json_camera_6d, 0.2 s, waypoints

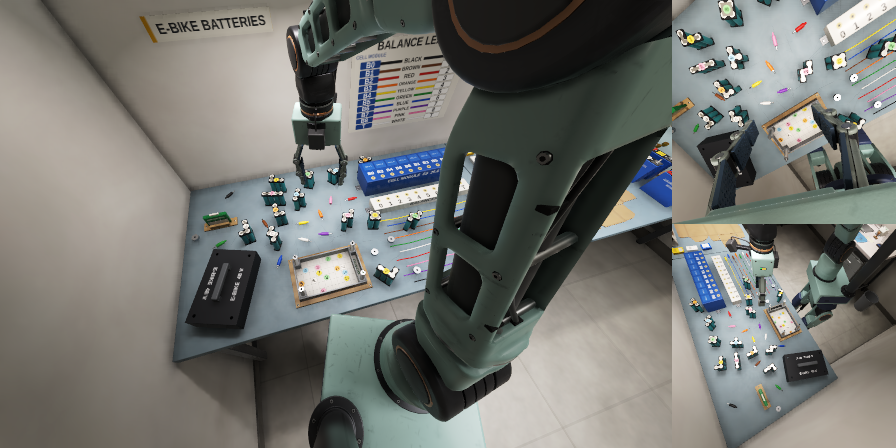R -37 -122 594, 0 54 84, 100 3 -2, 85. Base. Camera 719, 0 -56 -83
{"arm": {"position": [-0.037, -0.122, 0.594], "rotation": [0.033, -0.842, 0.539, 0.999, 0.029, -0.016], "gripper": 0.085}, "base": [0.000, 0.000, 0.000]}

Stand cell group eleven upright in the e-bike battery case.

{"arm": {"position": [-0.013, -0.150, 0.642], "rotation": [-0.037, -0.860, 0.509, 0.999, -0.029, 0.023], "gripper": 0.075}, "base": [0.000, 0.000, 0.000]}
